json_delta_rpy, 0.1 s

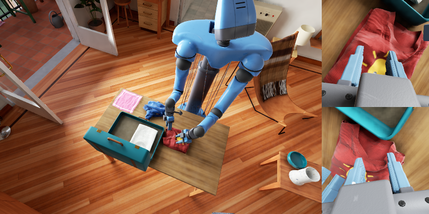R 417 -224 82, 43 11 -90, -78 -45 -43, 40. L 507 -131 88, 6 -53 -85, -96 -26 10, 40. Base. Camera 1001 -205 1310, -52 -9 -85, -23 97 4

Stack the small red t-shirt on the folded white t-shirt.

{"right": {"position": {"x": -2.4, "y": 3.9, "z": -4.1}, "rotation": {"roll": 0.6, "pitch": 1.1, "yaw": -3.6}}, "left": {"position": {"x": 3.9, "y": -7.1, "z": -4.0}, "rotation": {"roll": 0.5, "pitch": 0.8, "yaw": -2.5}}}
